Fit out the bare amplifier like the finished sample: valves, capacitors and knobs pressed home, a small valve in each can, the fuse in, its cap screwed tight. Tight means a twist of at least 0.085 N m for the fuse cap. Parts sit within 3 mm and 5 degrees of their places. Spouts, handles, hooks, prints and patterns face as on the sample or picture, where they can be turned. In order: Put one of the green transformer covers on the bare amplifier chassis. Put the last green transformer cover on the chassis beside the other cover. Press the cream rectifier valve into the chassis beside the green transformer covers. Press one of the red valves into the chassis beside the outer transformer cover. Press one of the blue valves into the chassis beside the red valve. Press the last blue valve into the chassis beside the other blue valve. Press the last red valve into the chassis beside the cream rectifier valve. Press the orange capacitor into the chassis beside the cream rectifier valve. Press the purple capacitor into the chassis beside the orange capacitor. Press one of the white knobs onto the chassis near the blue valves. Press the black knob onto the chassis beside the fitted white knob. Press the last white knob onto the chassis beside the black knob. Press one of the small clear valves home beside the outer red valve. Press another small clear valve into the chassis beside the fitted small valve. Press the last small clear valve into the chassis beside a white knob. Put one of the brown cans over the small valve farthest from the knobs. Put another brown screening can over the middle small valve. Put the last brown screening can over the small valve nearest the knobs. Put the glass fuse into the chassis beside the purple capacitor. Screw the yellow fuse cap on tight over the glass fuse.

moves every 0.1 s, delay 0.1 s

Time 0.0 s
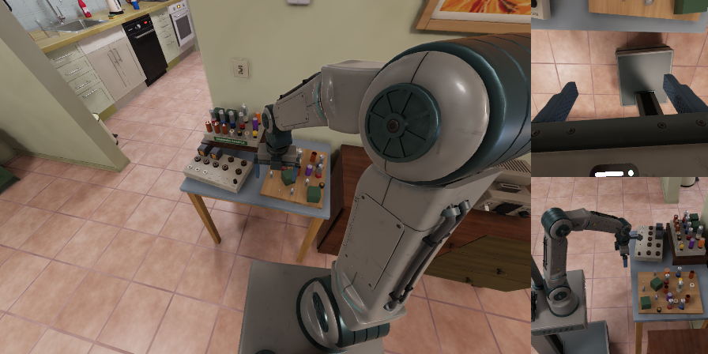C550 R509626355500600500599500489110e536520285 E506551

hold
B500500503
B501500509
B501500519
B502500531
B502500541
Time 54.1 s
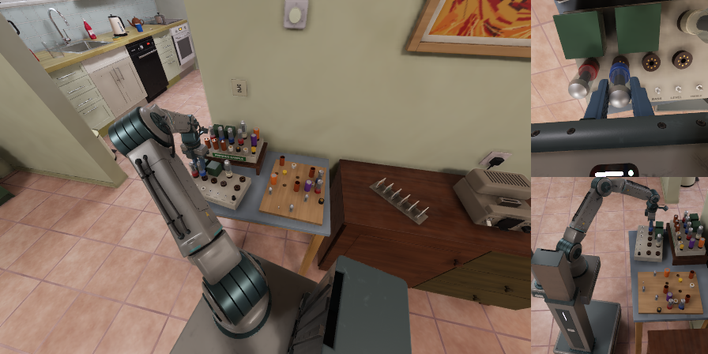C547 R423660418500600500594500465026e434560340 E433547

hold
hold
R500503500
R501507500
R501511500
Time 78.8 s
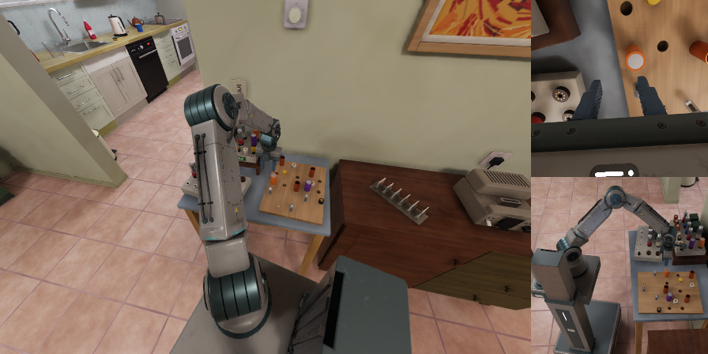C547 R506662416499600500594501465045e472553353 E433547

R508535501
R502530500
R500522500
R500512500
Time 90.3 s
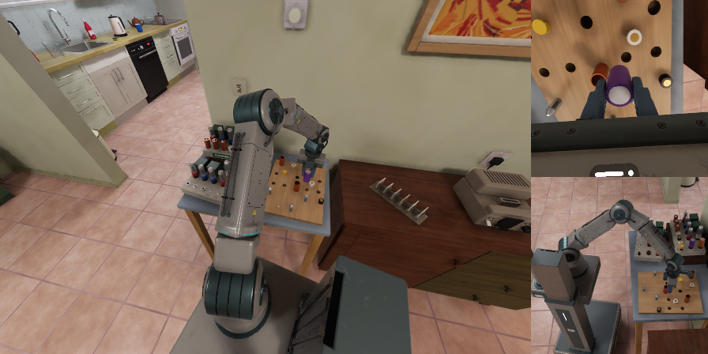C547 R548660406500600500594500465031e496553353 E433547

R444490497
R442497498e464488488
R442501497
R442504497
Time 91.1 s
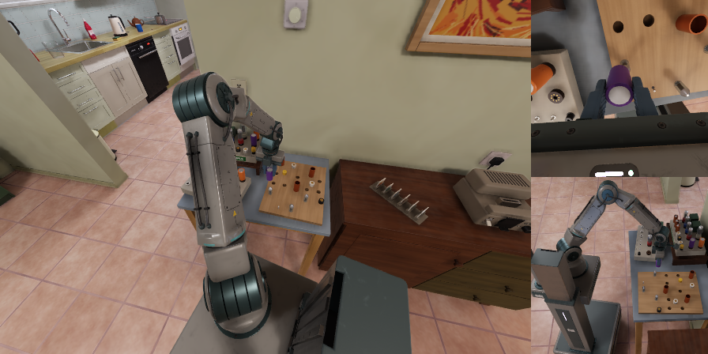C547 R503656403500600500594500465031e470543342 E433547

R442506497
R444507497
R450508497
R459510498
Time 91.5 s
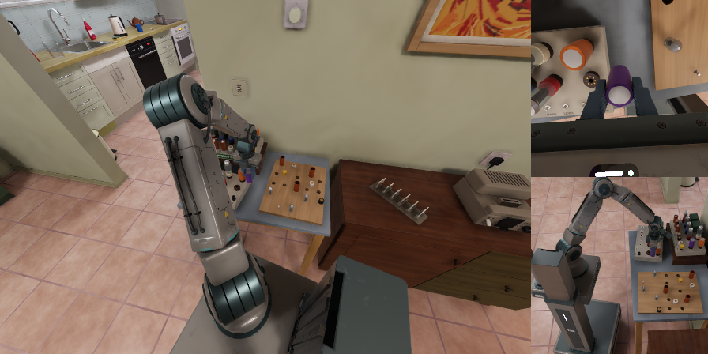C547 R479659402500600500594500465031e459543338 E433547

R472510499
R485510499
R495506500
R499502500
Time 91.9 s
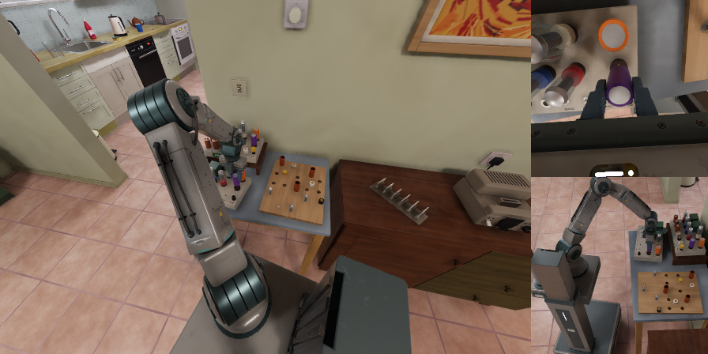C547 R466663401500600500594500465031e453545338 E433547

hold
hold
R501503500
R501507500500501499500
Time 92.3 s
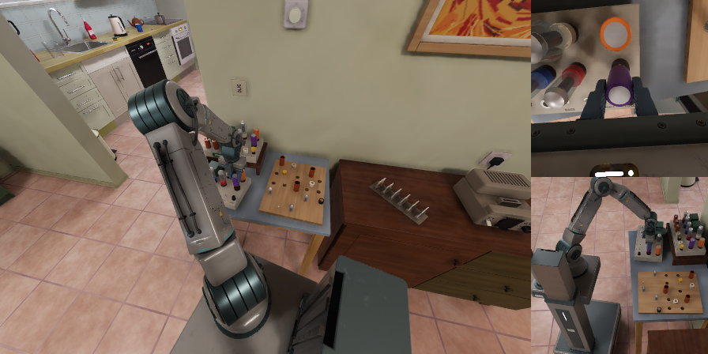C547 R466664401500600500594500465031e452545338 E433547

R501511499
R500511499
R500510499
R500510500
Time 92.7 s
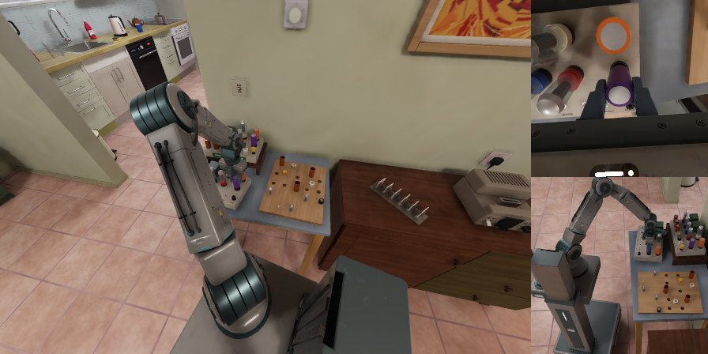C546 R466667402500600500593500464031e452546340 E433547

R500510500
R500512500
R500514500
R500515500
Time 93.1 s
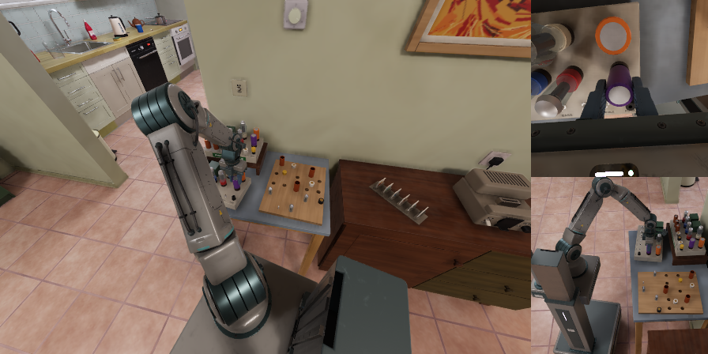C546 R466668402500600500593500464031e452547341 E433547

R500515500
hold
hold
hold
R500509500
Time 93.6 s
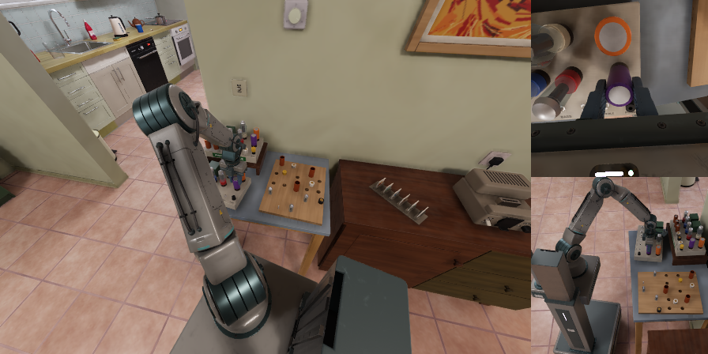C546 R466668402500600500593500464031e452548342 E433547

R500505500
R500502500
R500498500
hold
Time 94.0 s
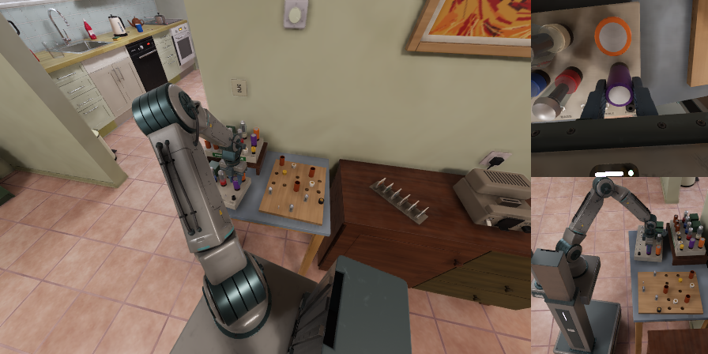C546 R466668401500600500593500464031e452547341 E433547

hold
R500498500500500500510
R500498500500500500508
R501497500
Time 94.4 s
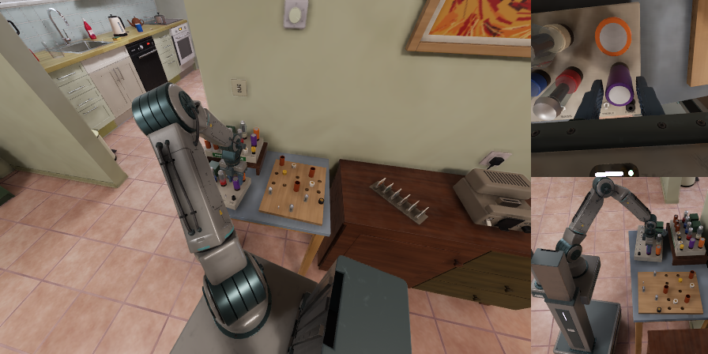C547 R466668401500600500593500464041e452547340 E433547

R500492500
R500484500
R501474500
R504468502
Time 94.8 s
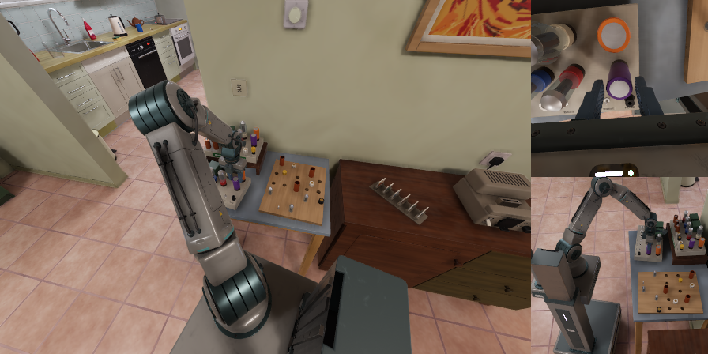C547 R466663401500600500593500464039e452545339 E433547

R513473509
R524484516
R537498523e513510519
R545507528e517517528
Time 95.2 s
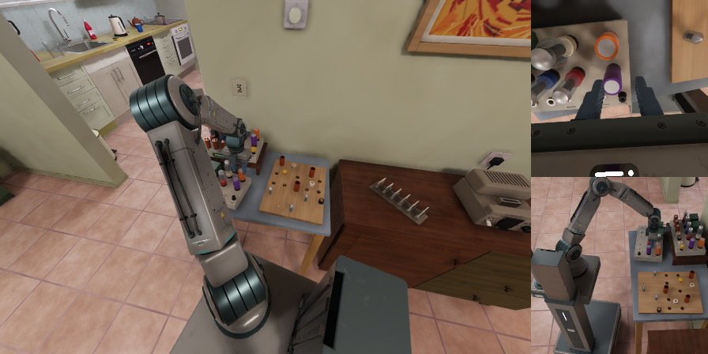C547 R473654406500600500593500464039e456542336 E433547

R548514530e521522532
R549517530e525525533
R548518529500499500500e526527531
R548517529e528528530
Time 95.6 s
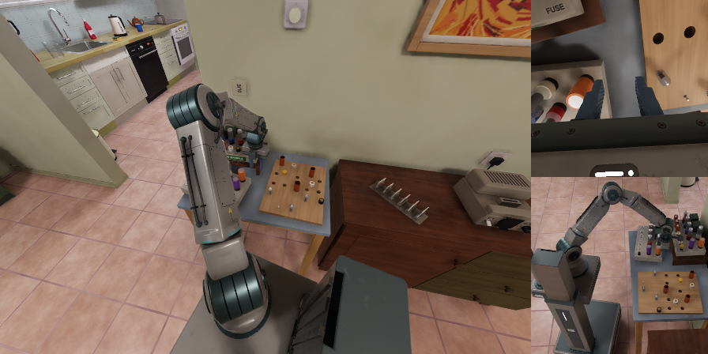C547 R493660418500600499593500464039e464551349 E433547

R547518530e530530529
R548518530e532533527
R548518529e533536525
R548517529e535539523
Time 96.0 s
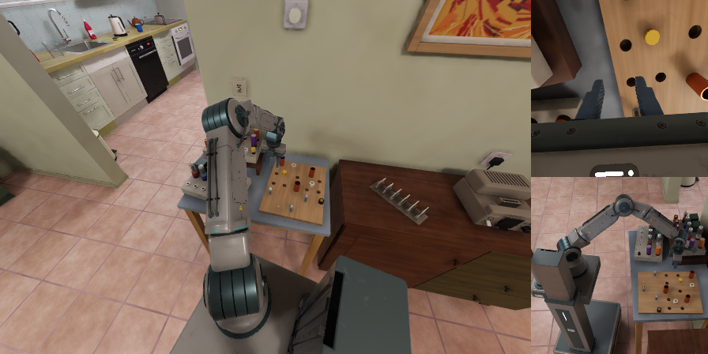C547 R512667430500600499594500465039e476563361 E433547

R548518529501500500500e539541520
R547519529e540546517
R542519526e538548514
R534518522
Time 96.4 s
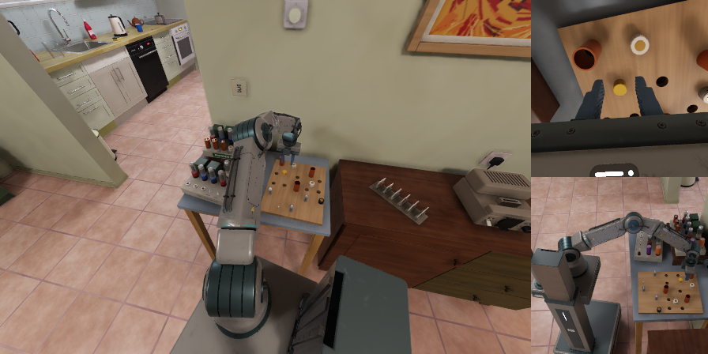C547 R532675442500600499594500465039e492581369 E433547

R522516514
R512512507
R504506503
R501502501
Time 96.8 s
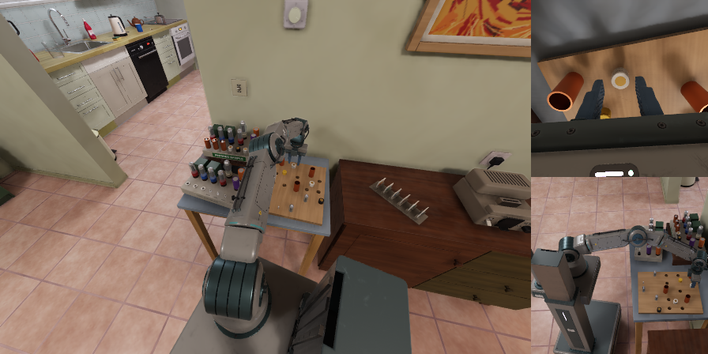C547 R540681447500600500594500465039e502596372 E433547

hold
hold
R500505500
R500510499
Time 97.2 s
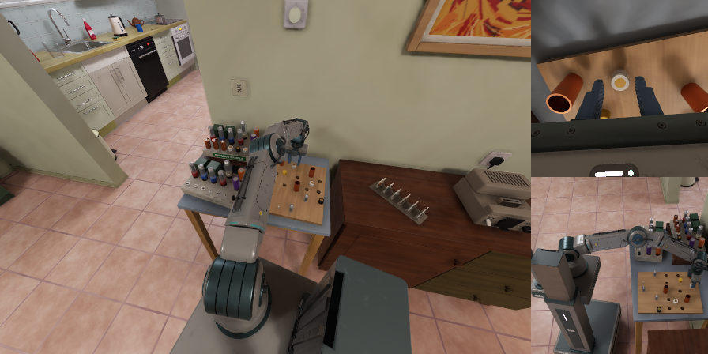C547 R540681447500600500594500465039e503596372 E433547

R500513499
R500510500
R500506500
hold
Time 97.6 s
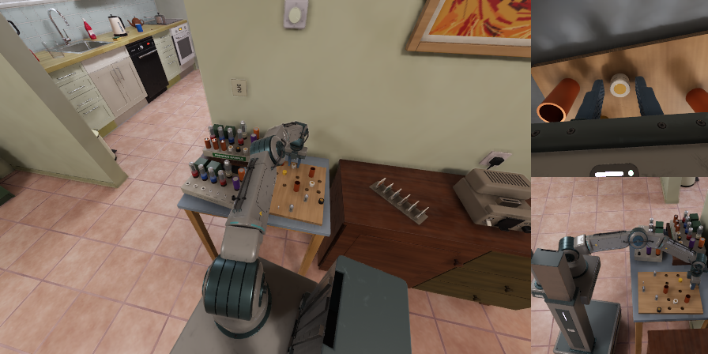C547 R540686447500600500594500465039e503599372 E433547

hold
hold
R500500500500500501461
hold
hold
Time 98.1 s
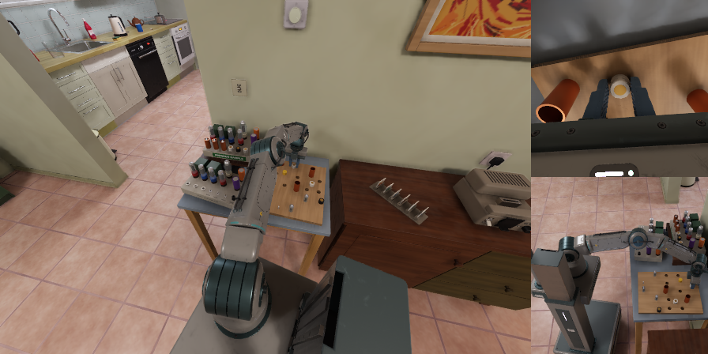C547 R540686447499600500594501465024e503599372 E433547

hold
R499496500
R497489499
R488479495
R476471489
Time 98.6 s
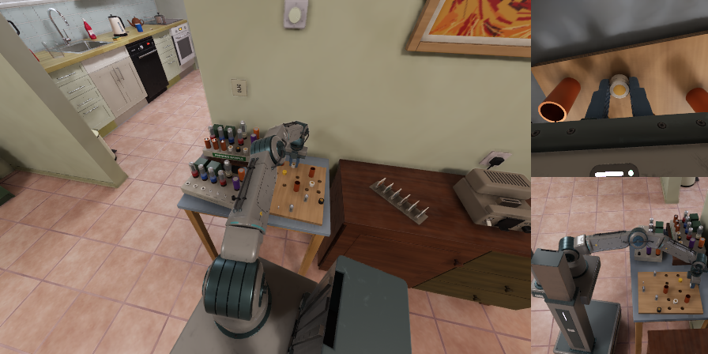C547 R540684447499600500594501465024e503598372 E433547

R463469483
R455472479
R451477477
R449480476499500499500
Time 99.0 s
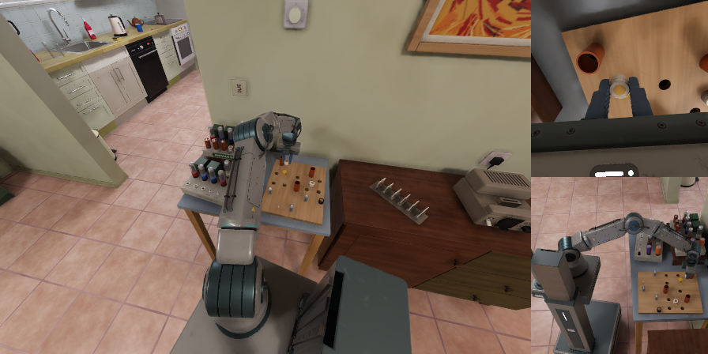C547 R527673441499600500594501465024e490579369 E433547

R449482475
R449482476e462468479
R449481476e464471477
R449481476
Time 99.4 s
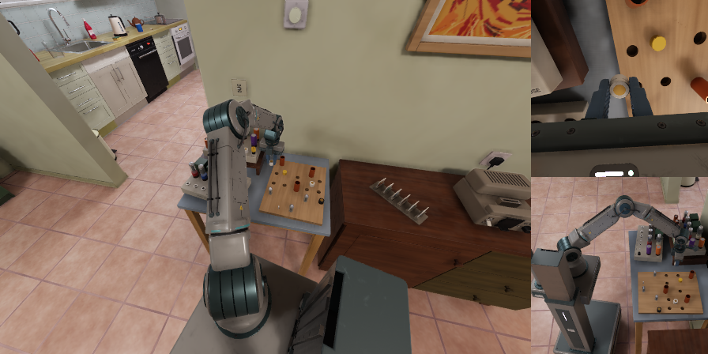C547 R506665431500600500594500465024e474563361 E433547

R450482476
R450482476
R449482476
R449482476
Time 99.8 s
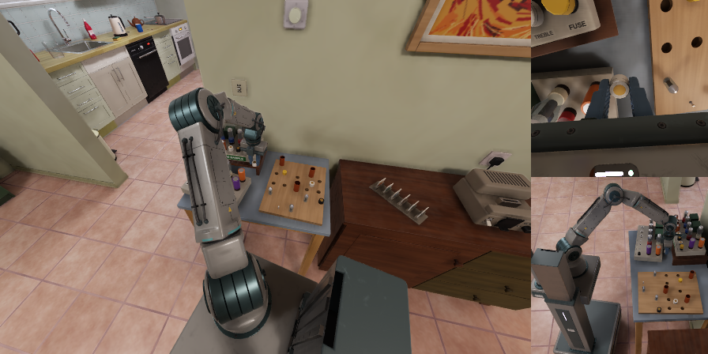C547 R485657421500600500594500465024e461552350 E433547

R449483476
R448485476
R448489475
R447494475
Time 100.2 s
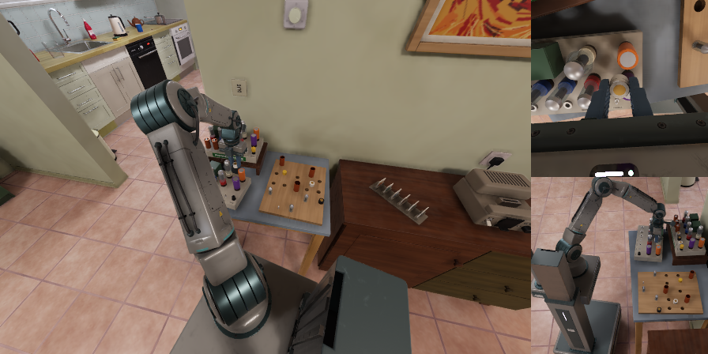C547 R464650411500600500594500465024e452545338 E433547

R450501476
R454509478
R462520482
R471531486
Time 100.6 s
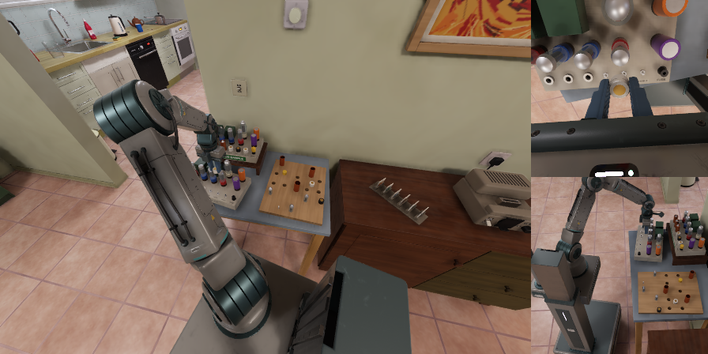C546 R443650401500600500594499465024e444542329 E433547

R481538491
R491541496
R497536499
R499526500e493514510
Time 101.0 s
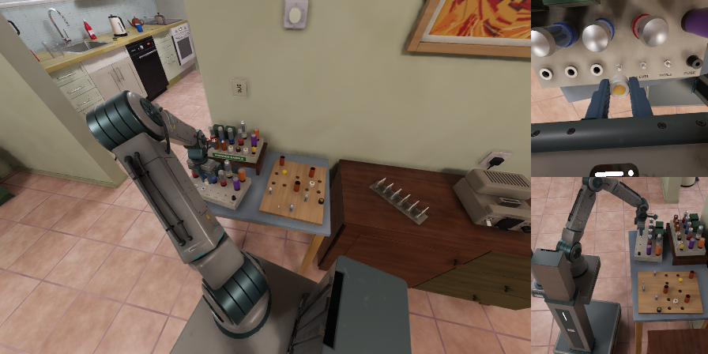C546 R434665397500600499594499465024e438548331 E433547

R500514500e495508505
hold
hold
hold
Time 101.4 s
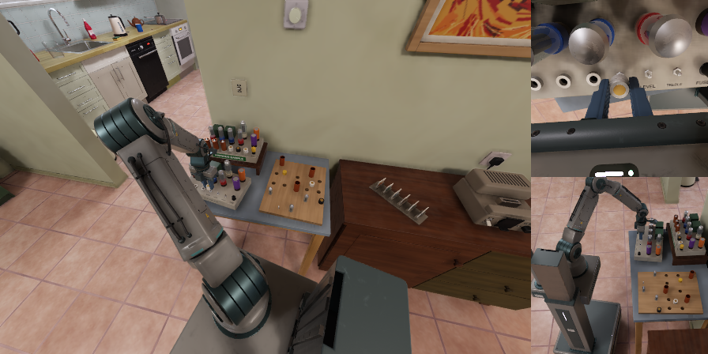C547 R434672397500600499594500465024e436552334 E433547

hold
R500504499
R501508499
R501512499
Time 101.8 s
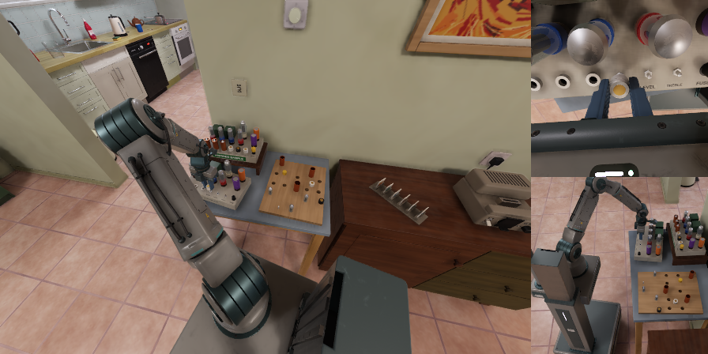C546 R434673397500600499594500465024e436552334 E433547

R500512500
R500510500
R500507500
R500505500
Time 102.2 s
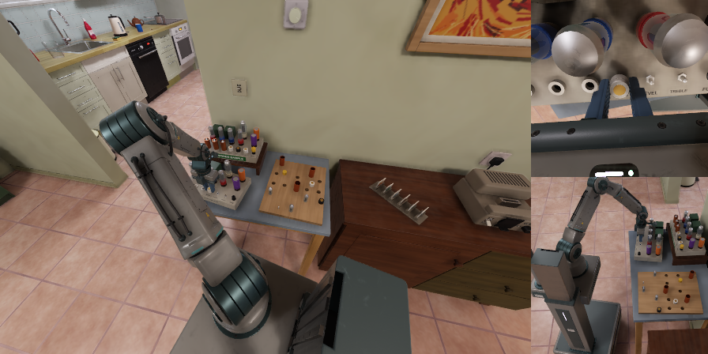C546 R434677397500600499594500465024e435554336 E433547

R500507500
R500510500
R500511500
R500512500
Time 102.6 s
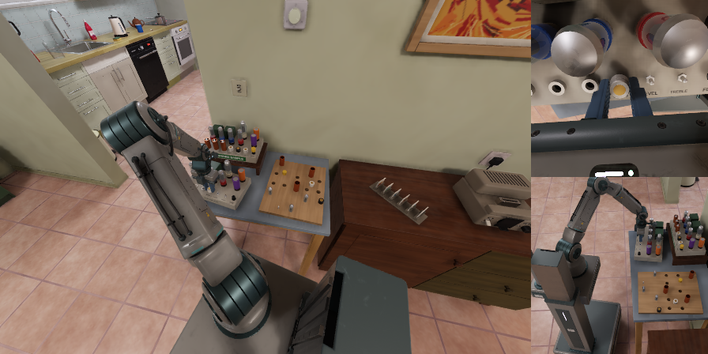C546 R434677397500600500594500465024e435555337 E433547

hold
hold
R500508500
R500505500
R500502500
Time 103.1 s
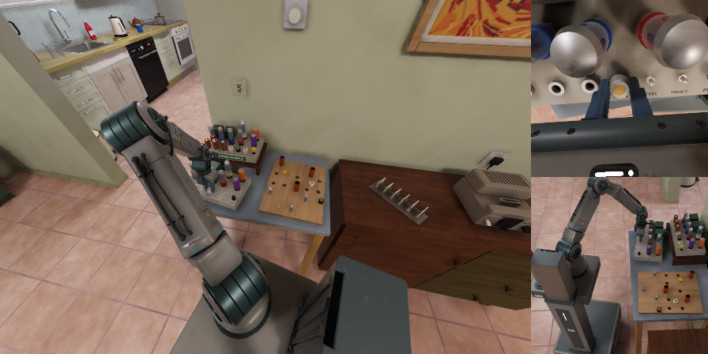C546 R434677397500600500594500465024e435555337 E433547

R500499500
R500498500
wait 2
R500498500500500500510
R500498500500500500508
hold
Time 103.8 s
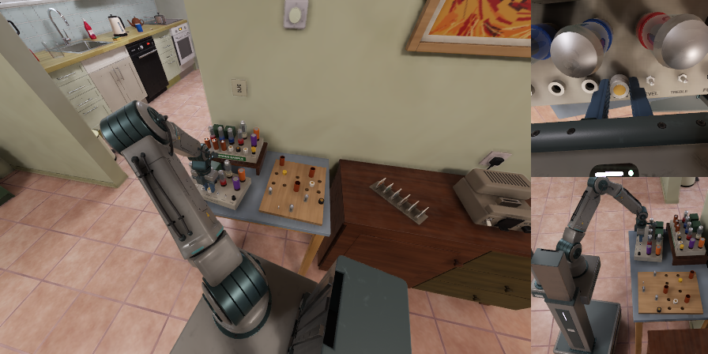C547 R434677397500600500594500465024e435554336 E433547

hold
hold
hold
hold
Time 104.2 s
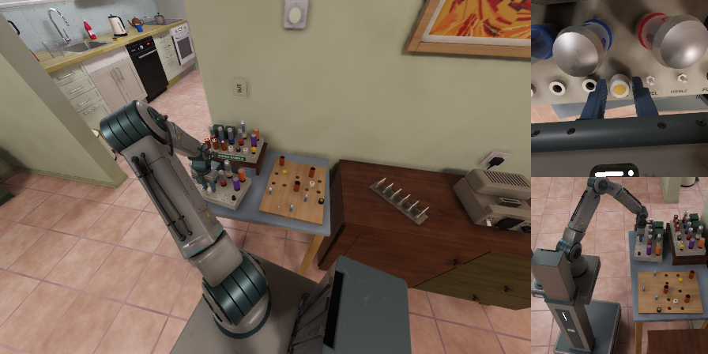C546 R434677397500600500594500465032e435554336 E433547

hold
R500497499
R500489499
R503478500
R508467499
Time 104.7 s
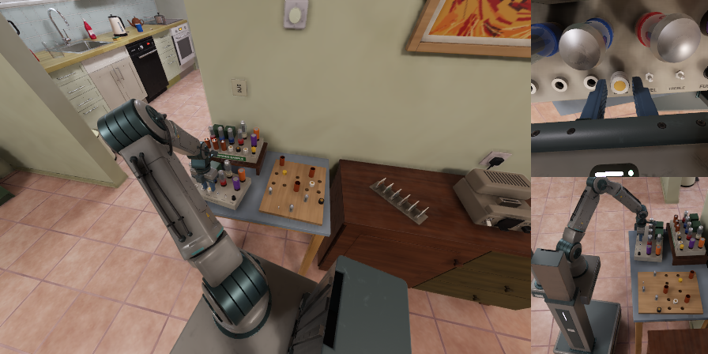C547 R434674397500600500594500465032e436553335 E433547

R518463499
R531467497
R543476497
R551485497
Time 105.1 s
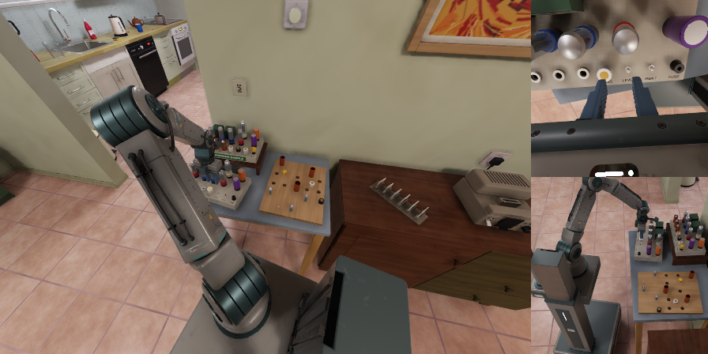C546 R444660396500600500594500465032e441544330 E433547

R555492496
R557498496
R557502495500500500506
R557505495
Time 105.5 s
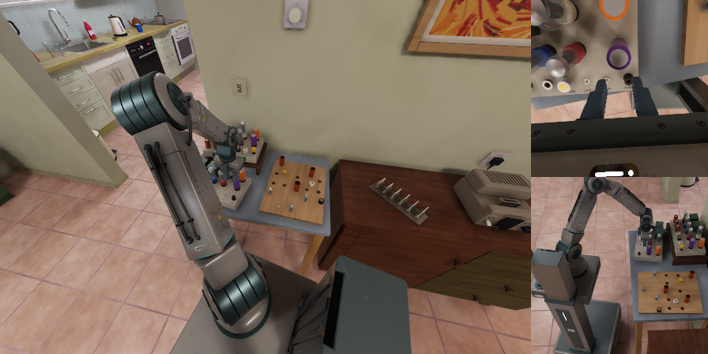C546 R466657395500600500594500465034e453539331 E433547

R556506496
R557506496
R557506496e523503513
R557506495
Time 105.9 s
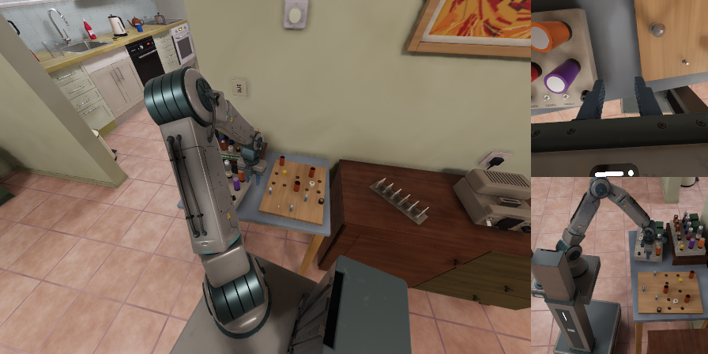C547 R490660393499600500594501465038e464538335 E433547

R556506495
R557505496
R557505496
R556506496
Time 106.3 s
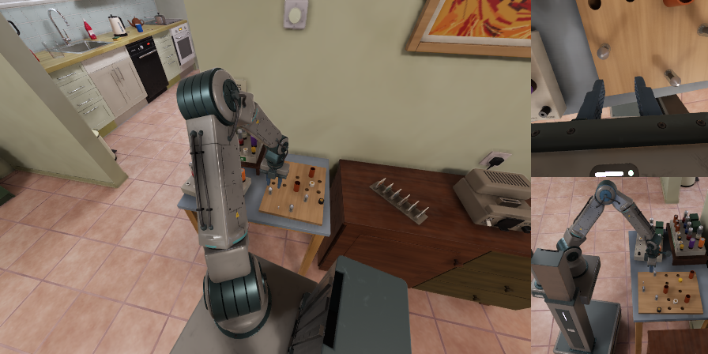C547 R513662391499600500594501465038e475540340 E433547

R556506495
R557506495
R557506495
R556507496
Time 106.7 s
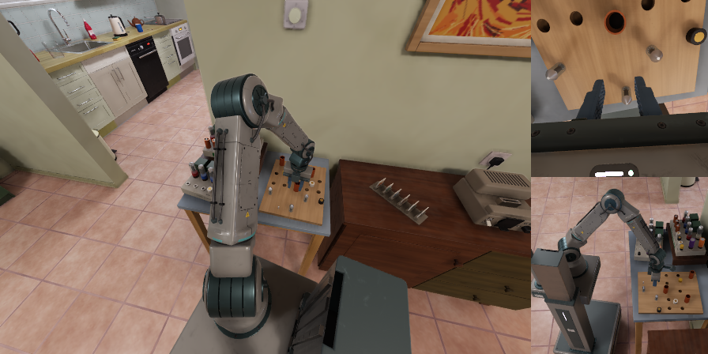C547 R536665389499600500594501465038e489544345 E433547

R555511496
R554517496
R546523496
R535528497
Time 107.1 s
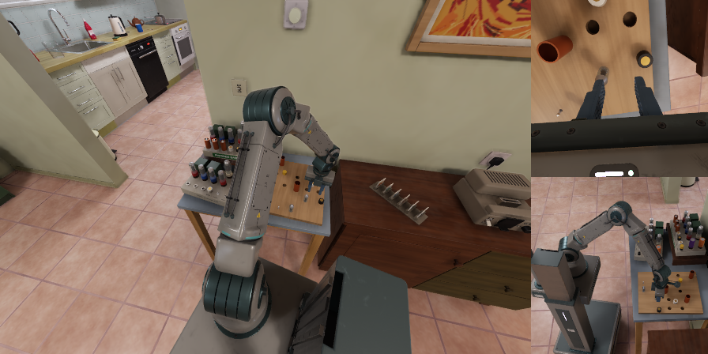C547 R559670387499600500594501465038e503551350 E433547

R521527498
R510521499
R503512500
hold
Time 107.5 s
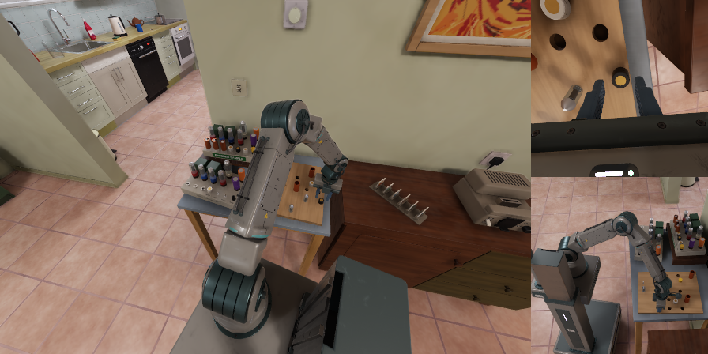C547 R567680386499600500594501465038e513560353 E433547

R500501500
hold
hold
R500505499
R500511499
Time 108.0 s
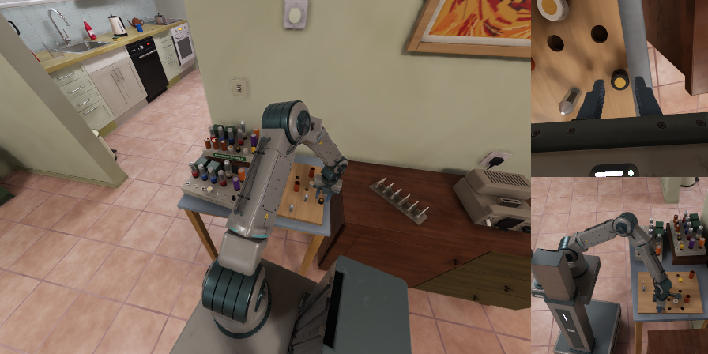C547 R567681387499600500594500465038e513560354 E433547

R500513499500500499500
R500511500
R500506500
hold
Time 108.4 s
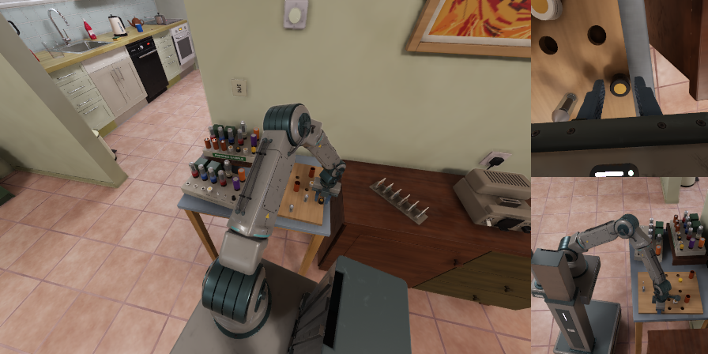C547 R567686386500600500594500465038e515563355 E433547

hold
hold
R500500500500500500462
hold
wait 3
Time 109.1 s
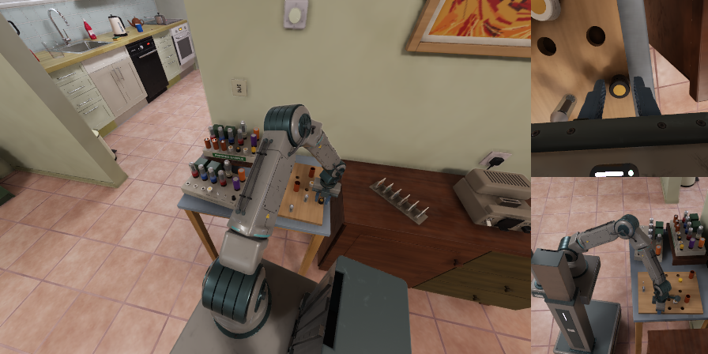C547 R567686386500600500594500465024e515563355 E433547

hold
R500498500
R500492500
R498484500
R492472500
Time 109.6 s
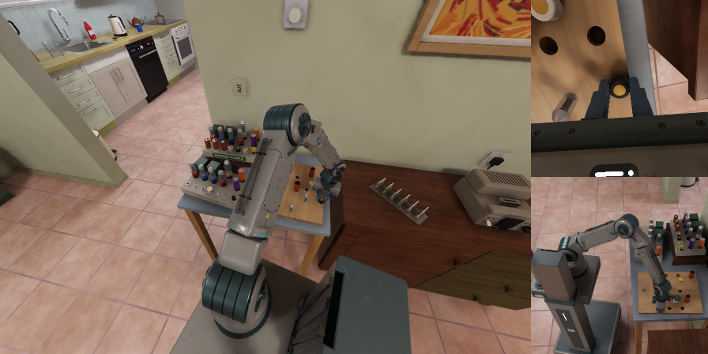C547 R567684386500600500594500465024e514563355 E433547

R483464501
R468465502
R455471503e462475489
R447479503e460478490
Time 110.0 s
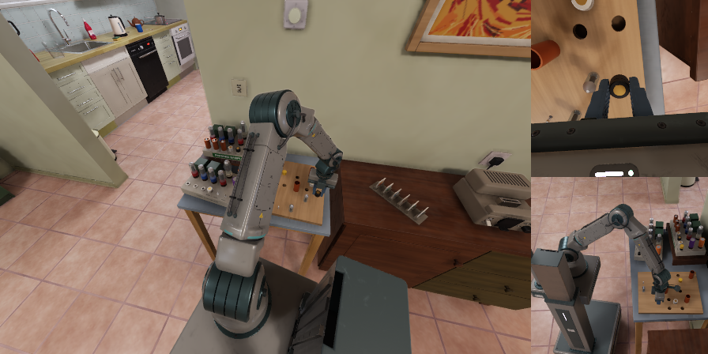C546 R558671387500600500594500465024e507553350 E433547

R444485503
R443490503
R442492503
R442493503
